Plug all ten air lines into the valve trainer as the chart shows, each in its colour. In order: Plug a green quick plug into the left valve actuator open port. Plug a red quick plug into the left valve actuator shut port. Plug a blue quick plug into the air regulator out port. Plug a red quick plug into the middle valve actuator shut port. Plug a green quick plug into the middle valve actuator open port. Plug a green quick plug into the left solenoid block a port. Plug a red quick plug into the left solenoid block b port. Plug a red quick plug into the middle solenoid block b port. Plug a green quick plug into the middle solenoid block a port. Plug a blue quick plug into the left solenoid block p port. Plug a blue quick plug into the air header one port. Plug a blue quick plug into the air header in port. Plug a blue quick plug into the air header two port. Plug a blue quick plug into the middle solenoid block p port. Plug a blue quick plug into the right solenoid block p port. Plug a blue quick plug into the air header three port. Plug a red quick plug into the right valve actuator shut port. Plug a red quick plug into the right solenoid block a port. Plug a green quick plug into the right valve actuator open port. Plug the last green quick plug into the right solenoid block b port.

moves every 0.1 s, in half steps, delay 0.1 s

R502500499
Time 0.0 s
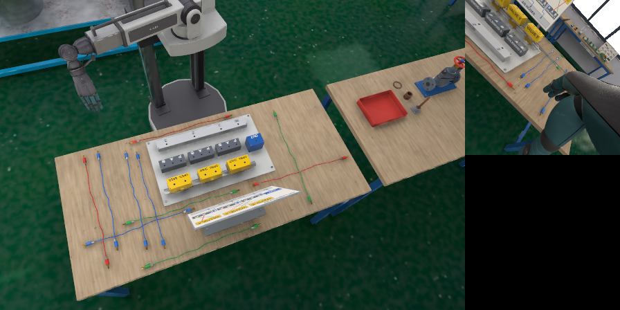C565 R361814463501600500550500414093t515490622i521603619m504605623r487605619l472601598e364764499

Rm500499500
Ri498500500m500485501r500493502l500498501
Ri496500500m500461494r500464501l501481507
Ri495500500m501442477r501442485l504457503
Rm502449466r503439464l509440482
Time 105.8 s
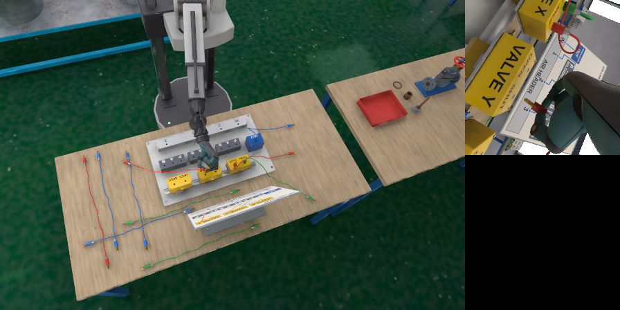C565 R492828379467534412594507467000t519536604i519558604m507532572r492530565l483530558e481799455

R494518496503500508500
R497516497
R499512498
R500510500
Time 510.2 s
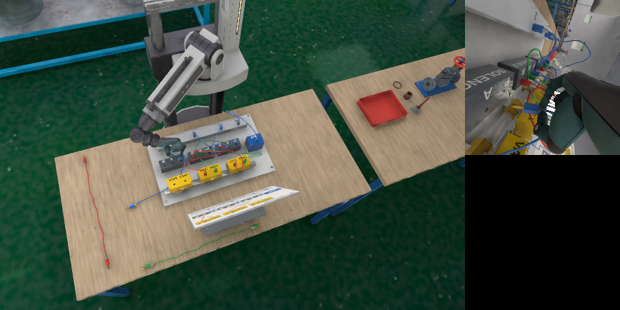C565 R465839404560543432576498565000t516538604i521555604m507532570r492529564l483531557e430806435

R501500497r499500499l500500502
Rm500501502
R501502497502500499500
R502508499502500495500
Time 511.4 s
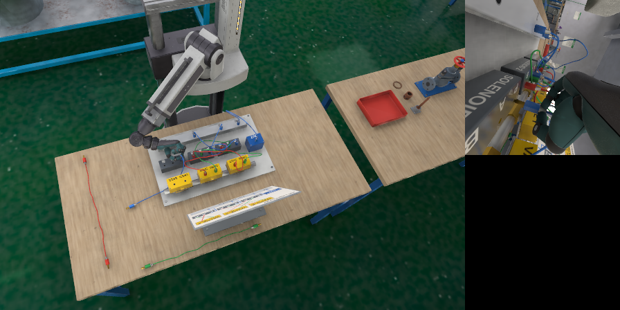C565 R465845404563541434575488565000t517537605i520555603m507533572r492529564l482530558e428813434

R502510499
R502508499
R502508499
Rt502506497i501494497
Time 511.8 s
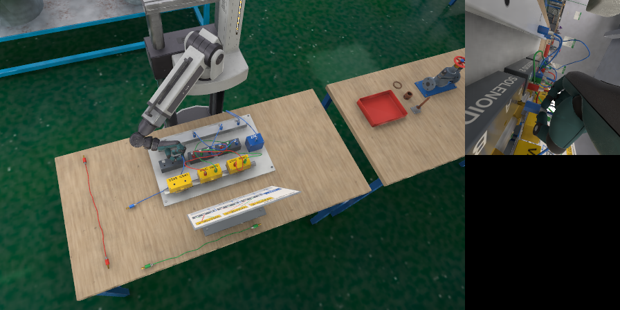C565 R465846404563541434575488565000t516537604i520556603m507533572r492529564l482530558e428814434

Rt502507496i501494496m500500499l501500500
Rt503508496i501493496
Rt503509495i501492495m500499498
R501504497t503510494i501491494
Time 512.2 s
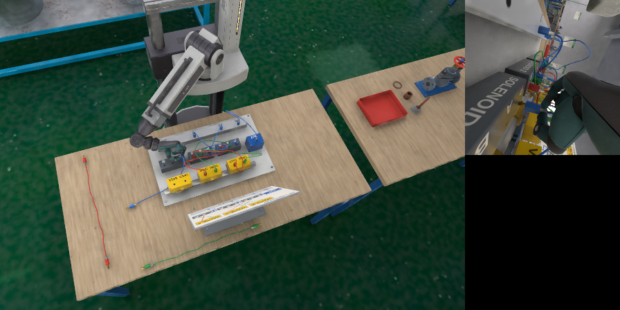C565 R465846404563541434575488565000t516538604i521555603m507533571r492529564l482530557e428814434

R501508497
R501512497l501501500
R499512498
R499512498
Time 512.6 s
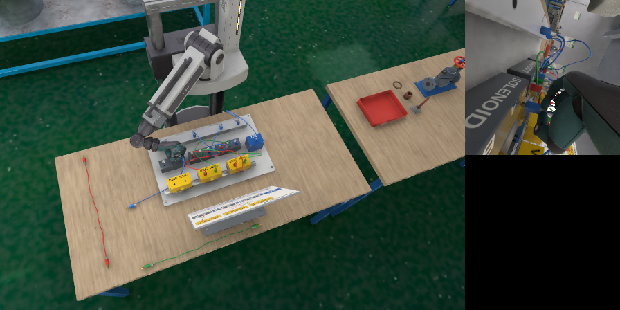C565 R465848404563541434575488565000t516538604i521555603m507532570r492529564l482531557e428816434

R501516497
R501516496
R501514496
hold
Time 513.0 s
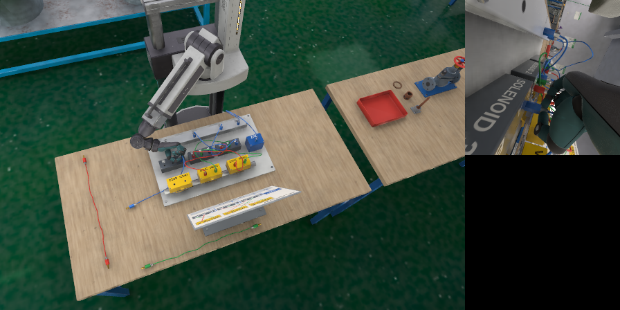C565 R465849404563541434575488565000t515538603i521555602m507532570r492529564l482531557e428817434

R501502497
R501496497
R501494497
R501494497
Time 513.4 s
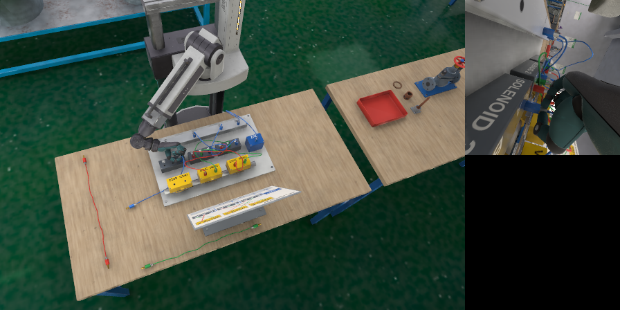C565 R465849404563542434575488565000t517538604i521555602m507532570r492529564l482531557e428816434

R501494497t502507496i500494497l501500500
Rt501508495i500493496
Rt501509495i500492496
Rt501510494i501491495
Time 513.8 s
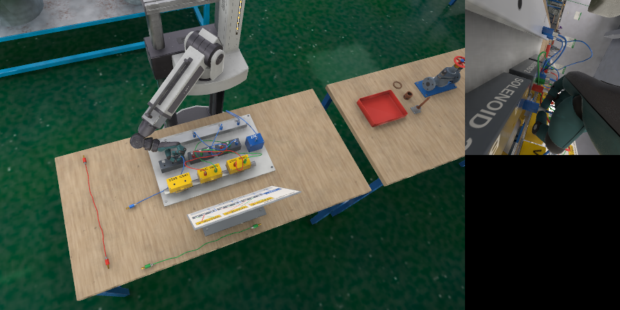C565 R465848404563541434575488565000t518538604i519555603m507532570r492529564l482531557e428816434

Rr500500499
Rt500506496i500496497m500500503r500500503l500500502
Rt500499500i498503500m500502509r500499506l500500506
Rt499494501i497509502m500501513r499502508l500501512
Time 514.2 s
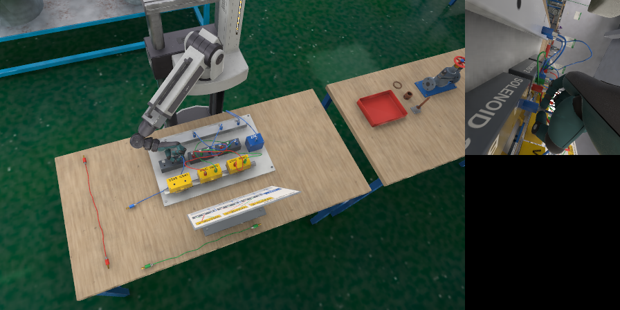C565 R465848404563541434575488565000t518537604i520556603m507532573r492529567l482531559e428816434

Rt499493500i498509502m500502508r500501507l500501507
Ri498507501m499503509r500501504
Rt500498499i499503500m499503505r500501503l500501502
Rm500501503r500501503l500501502
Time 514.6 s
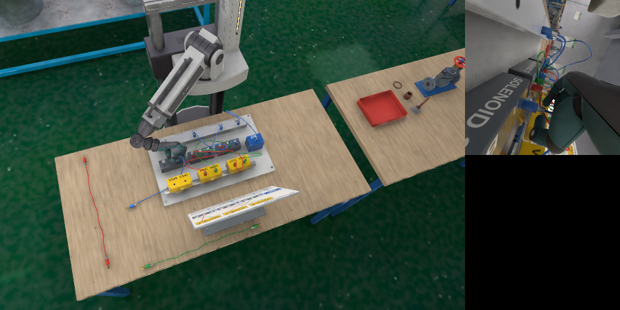C565 R465848404563541434575488565005t517531604i518565605m506535586r492530574l482532566e428816434

R500500500i500499500m500501501l500501502
R495496504i500499500r500501502l500500504
R489492510
R481486518
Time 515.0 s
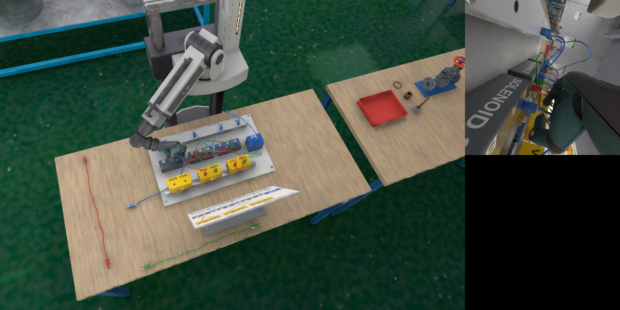C565 R464847405563541434575488565005t518531604i518565605m506536586r492532577l482532570e427815435

R480484520
R488490513
hold
hold
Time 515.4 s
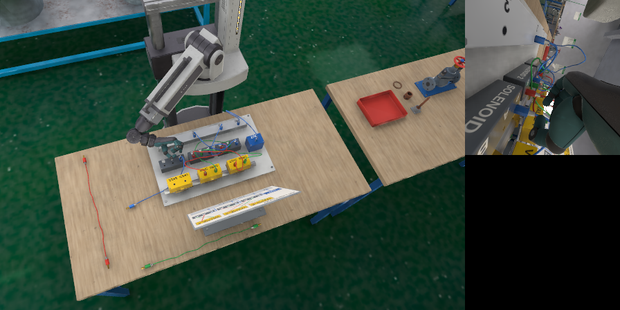C565 R461845408563541434575488565005t518531604i518565605m506536586r492532578l482532571e425813437

hold
hold
R489490500499498509500t500498500i500502500
R478482497499496520500t500497500i500503500
R470482487500492530500
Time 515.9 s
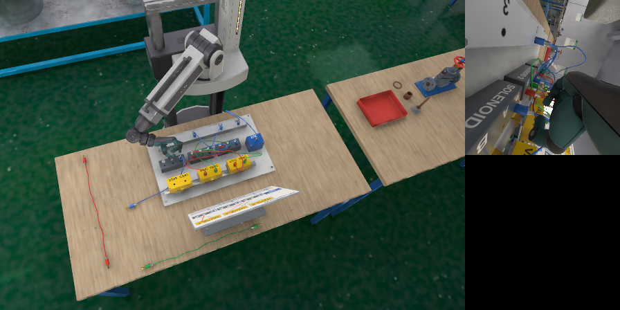C565 R459843408561545435575494566008t518529604i518566605m506536587r492532578l482532571e424809437

R465488479501488538500
R463494473503484544500
R461498467504482545500
R463502462504480545500
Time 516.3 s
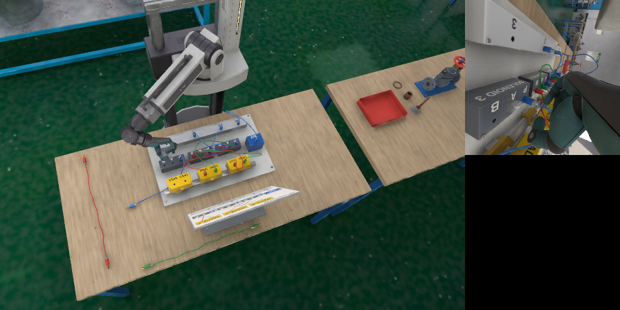C565 R450842403552563442566513574010t518528604i518568605m506536587r492532578l482532571e424797428

R463504462504480545500
R464506460505478545500
R465508457506478547500
R466510453506478547500
